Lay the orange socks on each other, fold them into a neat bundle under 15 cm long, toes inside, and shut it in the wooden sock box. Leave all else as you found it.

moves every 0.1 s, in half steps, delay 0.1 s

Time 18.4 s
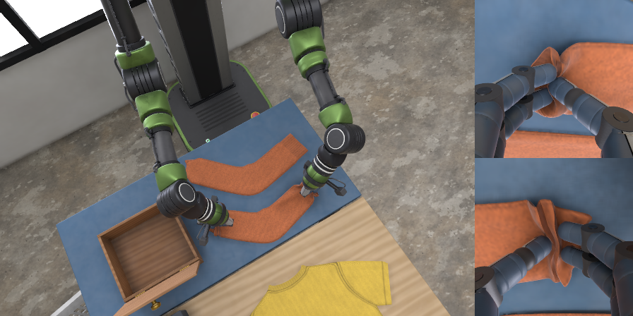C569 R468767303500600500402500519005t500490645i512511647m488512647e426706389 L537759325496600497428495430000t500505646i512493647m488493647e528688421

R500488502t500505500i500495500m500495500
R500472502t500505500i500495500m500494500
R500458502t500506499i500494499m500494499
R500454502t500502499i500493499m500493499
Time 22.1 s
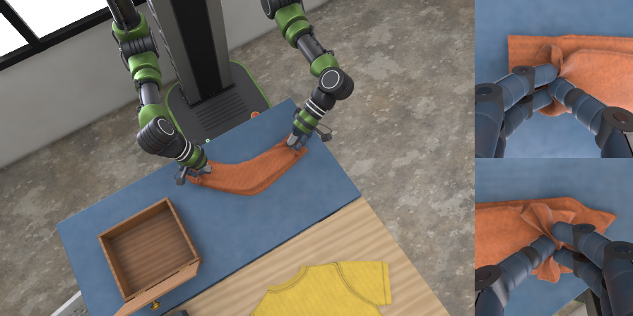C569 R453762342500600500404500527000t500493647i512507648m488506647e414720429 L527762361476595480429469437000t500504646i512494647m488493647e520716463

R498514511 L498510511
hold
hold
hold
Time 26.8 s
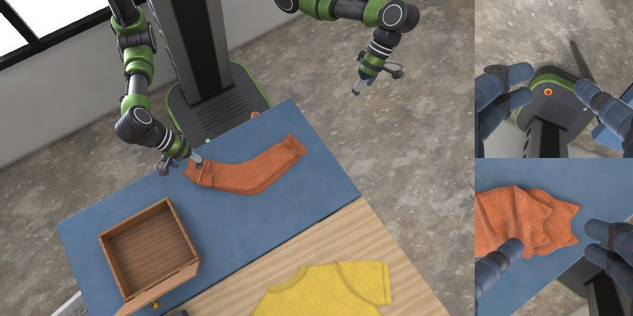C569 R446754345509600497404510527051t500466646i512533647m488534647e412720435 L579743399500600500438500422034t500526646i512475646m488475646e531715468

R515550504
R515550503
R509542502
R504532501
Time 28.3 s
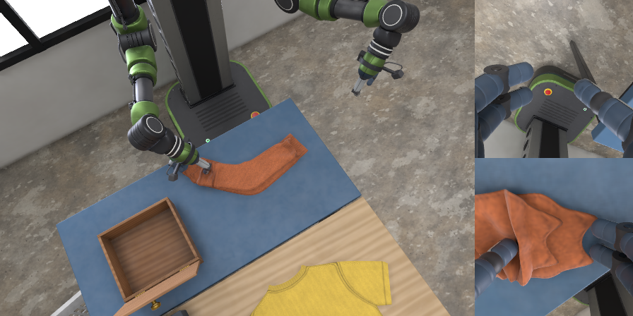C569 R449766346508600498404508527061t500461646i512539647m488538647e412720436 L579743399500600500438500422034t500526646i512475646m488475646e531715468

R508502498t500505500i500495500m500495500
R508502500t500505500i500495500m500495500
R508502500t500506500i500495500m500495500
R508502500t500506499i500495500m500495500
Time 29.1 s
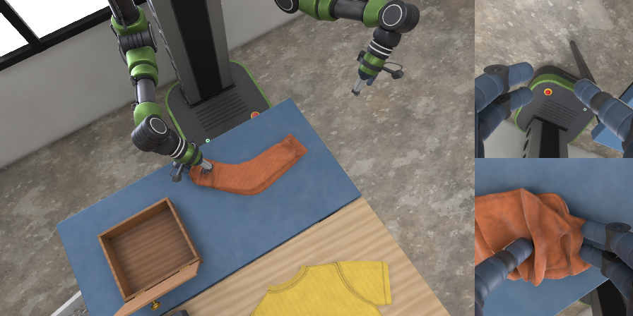C569 R452766345508600498404508527038t500474645i512530646m488528646e412720435 L579743399500600500438500422034t500526646i512475646m488475646e531715468

R508502498t500505500i500495500m500495500
R508502500t500505500i500495500m500495500
R508502500t500505500i500496500m500495500
R506500501t500505500i500496500m500496500
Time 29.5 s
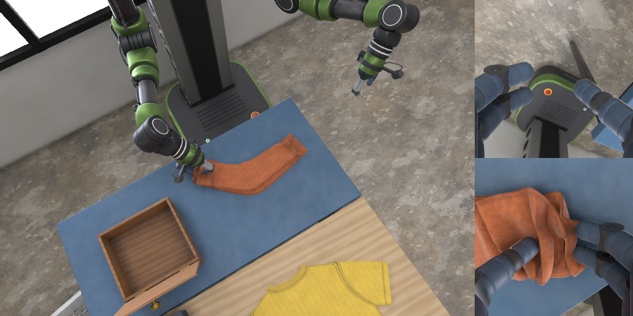C569 R454767344508600498404508527027t500479645i512525646m488523646e412720434 L579743399500600500438500422034t500526646i512475646m488475646e531715468

R506500501t500505500i500496500m500496500
R506500501t500505500i500496500m500495500
R506502499t500505500i500496500
R506502499t500505500i500496500m500495500
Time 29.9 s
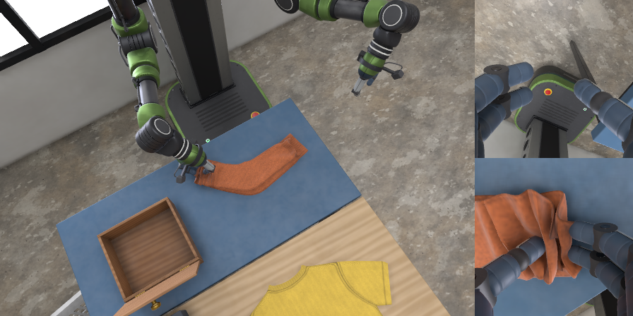C569 R455767344508600498404509527016t500486645i512520646m488517646e412720433 L579743399500600500438500422034t500526646i512475646m488475646e531715468

R506502499t500505500i500496500m500495500
R506502501t500505500i500496500m500495500
R506502501t500505500i500496500m500495500
Rt500505500i500496500m500494500
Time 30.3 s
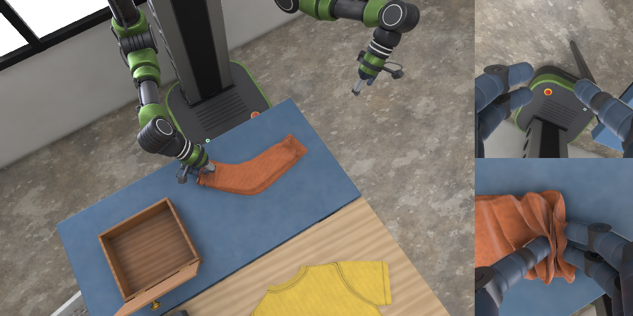C569 R456767344508600498404509527008t500490645i512516646m488514647e412720433 L579743399500600500438500422034t500526646i512475646m488475646e531715468

R502500500t500503500i500495500m500493499
R502488500t500500499i500495500m500492499
R504474499i500494500m500496499
R506462499t500501499i500493499
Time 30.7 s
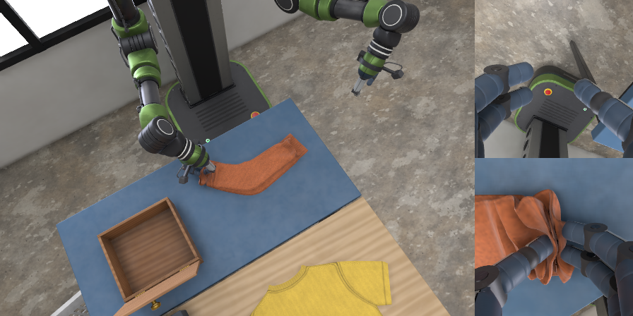C569 R457766344508600498404509527005t500491646i512514647m488512648e413720433 L579743399500600500438500422034t500526646i512475646m488475646e531715468

R508460500t500502499i500493499
R504470501t500502500i500493499
Rt500502499i500493499
Ri500492499m500498499
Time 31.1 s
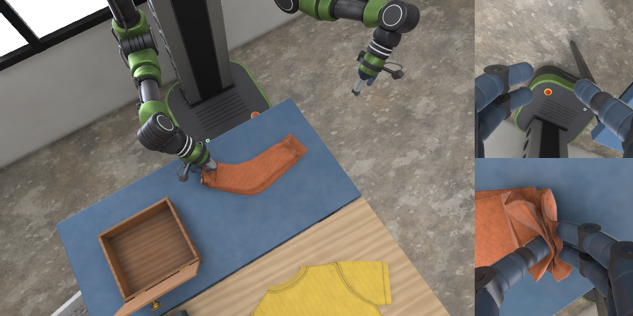C569 R458760343508600497404509527005t500489646i512510648m488511648e413720431 L579743398500600500438500422034t500526646i512475646m488475646e531715468

Ri500492499
Ri500496498m500497498
Rt500508497i500494497m500494498
Rt500513495i500491495m500491497
Rt500517493i500487494m500488496
Rt500516493m500489495
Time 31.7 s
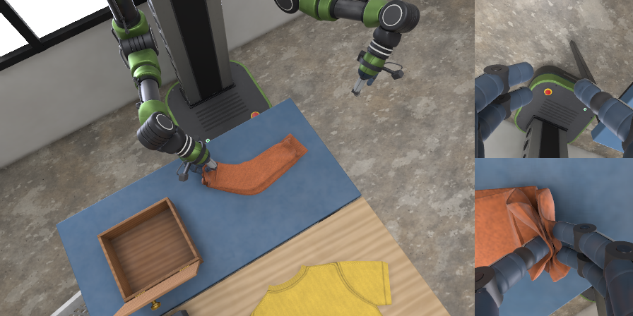C569 R458760343508600498404509527002t500489646i512507648m488508647e413720431 L579743399500600500438500422034t500526646i512475646m488475646e531715468

R507492502500496502500i500487494
R522478505501486506500
R541460509501474512500
R561446512502464516500
R576440515503458520500
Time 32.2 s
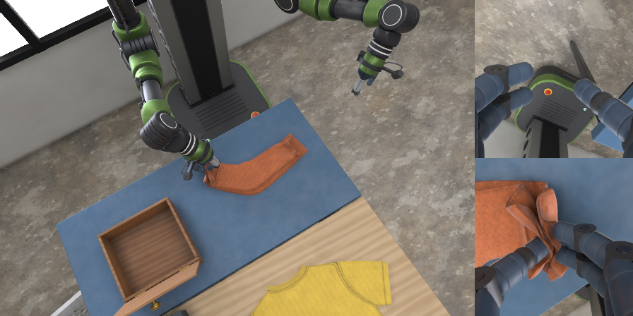C569 R462756344504600499402504517001t500489646i512507648m488508646e416720426 L579743399500600500438500422034t500526646i512475646m488475646e531715468

R588442516502450524500
R595452518498444527500
R599462517498442527500
R601478519496444526500
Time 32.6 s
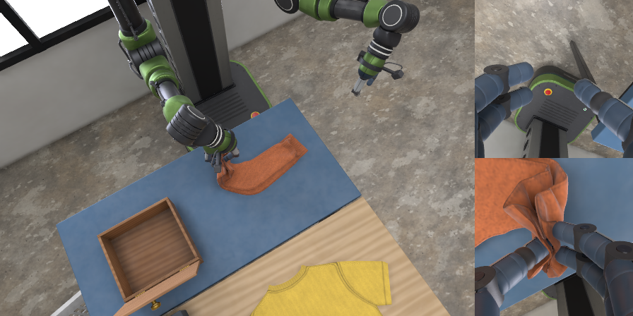C569 R477747347489599498401489487001t500490646i512507648m488508646e426717415 L579743398500600500438500422034t500526646i512475646m488475646e531715468

R601496519494444524500
R599516519491444523500
R597528520489444523500
R593538517489450521500
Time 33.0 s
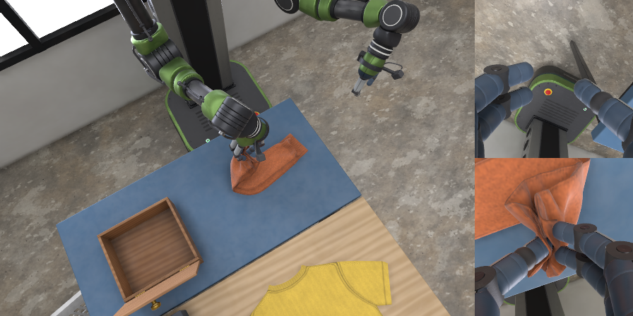C569 R493746349478597489412476460000t500490646i512507648m488507646e435713410 L579743398500600500438500422034t500526646i512475646m488475646e531715468

R582542515490462517500
R569544514491474513500
R557542513490484511500
R547540509492490508500
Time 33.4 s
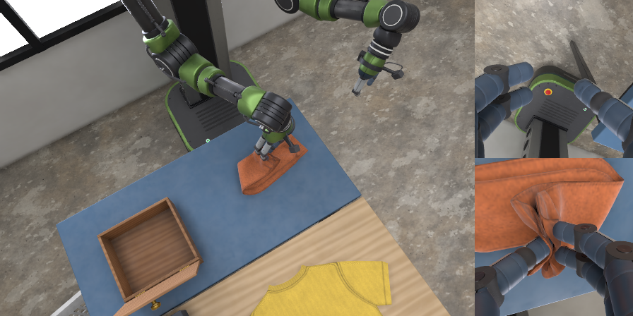C569 R507753351471593477428463442000t500490646i512508648m488507646e446709409 L580743399500600500438500422034t500526646i512475646m488475646e531715468

R537536508493494506500
R528528506495496503500
R515518504
hold
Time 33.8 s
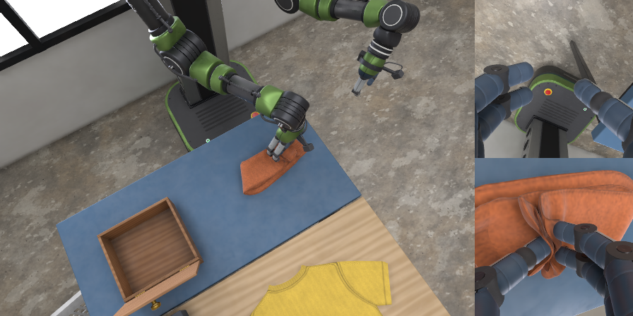C569 R515759353467590472432457440000t500490646i512508648m488507646e451707409 L580743399500600500438500422034t500526646i512475646m488475646e531715468

hold
hold
R498498500500500500500
hold
Rt500512494i500488494m500492496
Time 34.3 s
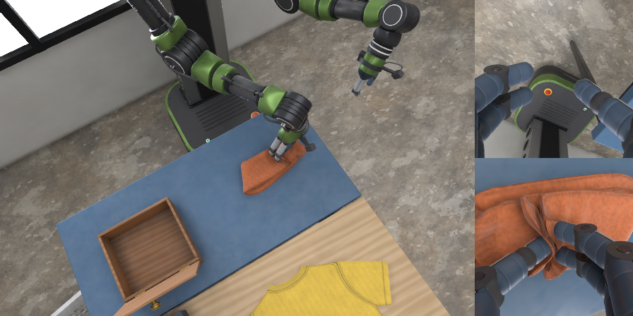C569 R516761353467590471433456440000t500490646i512508648m488507646e452706409 L579743399500600500438500422034t500526646i512475646m488475646e531715468

R499496502t500502497i500498497m500501499
R503494505t500488499i500512498m500513500
R509492510t500482500i500518499m500519500
R514488515t500482501i500519500m500519501
R520484522t500490501i500512500m500511500
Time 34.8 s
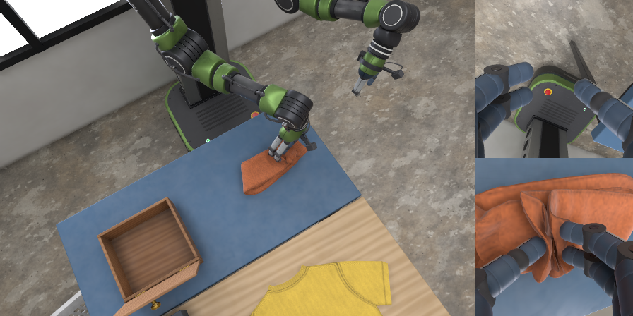C569 R517760353467590471433456440018t500481645i512516646m488517646e452706409 L579743399500600500438500422034t500526646i512475646m488475646e531715468

R520478522501504496500i500504500m500504500
R509470510507512486500
R488464495514520474500
R465462474520528464500
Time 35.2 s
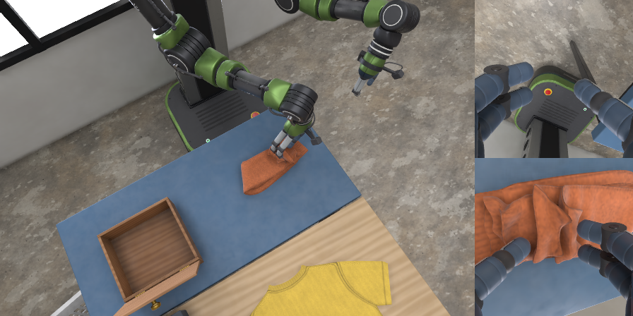C569 R520756356470592474429460442039t500471646i512527647m488528646e452706409 L580743399500600500438500422034t500526646i512475646m488475646e531715468

R446470457521532460500t500501500
R428484441523534457500
R416496432523532457500
R408504426521532460500
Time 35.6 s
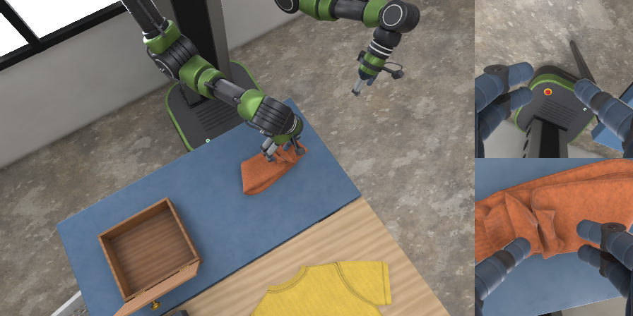C569 R511752349490599491412486454038t500472646i512527647m488528646e440710406 L579743399500600500438500422034t500526646i512475646m488475646e531715468

R408508426520530462500
R418508433517526469500
R436508450513520476500
R462504470507512486500
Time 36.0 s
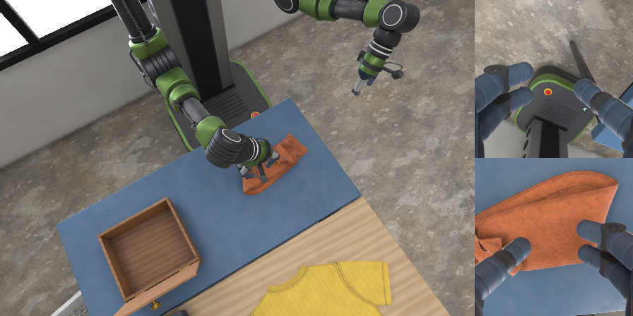C569 R497753337511599503405511469038t500472646i512527647m488528646e431712404 L579743399500600500438500422034t500526646i512475646m488475646e531715468

hold
hold
hold
R492516502500506500500
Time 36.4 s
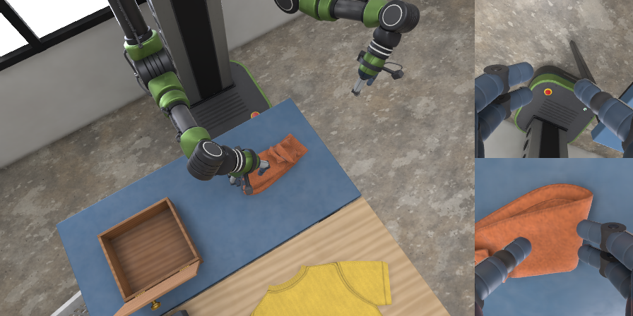C569 R494754334515599504405516473038t500472646i512527647m488528646e429712403 L579743399500600500438500422034t500526646i512475646m488475646e531715468

R484534502500510500500
R478550503500514500500
R480550503500514500500
R486542501500510500500
